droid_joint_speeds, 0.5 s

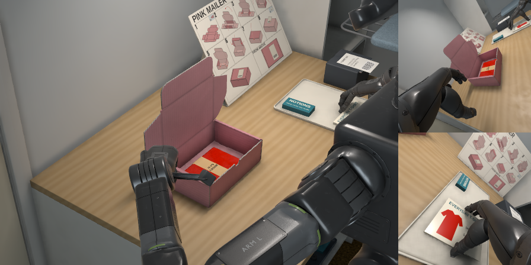R joints 56 104 -89 114 68 -15 19, 329 -488 16, 2 0 -100, 99 11 2, 96, tips 15 -12 123, 21 104 125, 4 108 124, -13 104 122, -28 100 104. L joints 40 83 -39 125 100 -34 -20, 417 235 173, 22 -26 -94, -60 72 -34, 73, tips 15 -2 125, 24 -90 126, 7 -91 125, -10 -40 66, -21 -39 60. Torso joints 239. Base. Camera -302 944 1044, 54 -60 -59, -75 -67 0

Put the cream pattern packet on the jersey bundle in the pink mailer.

[0.07, 0.09, 0.06, 0.07, 0.22, -0.11, -0.19, 0.11, 0.000, 0.002, -0.001, -0.002, -0.002, 0.001, 0.000, 0.000, 0.001, 0.000, -0.002, 0.002, 0.000, -0.003, 0.001, -0.01, 0.00, 0.00, 0.00, 0.01, 0.01, -0.01, 0.24, 0.000, 0.000, 0.000, 0.000, 0.000, 0.000, 0.000, 0.000, 0.000, 0.000, 0.000, 0.000, 0.000, 0.000, 0.000, 0.002, 0.000, 0.000, 0.000]
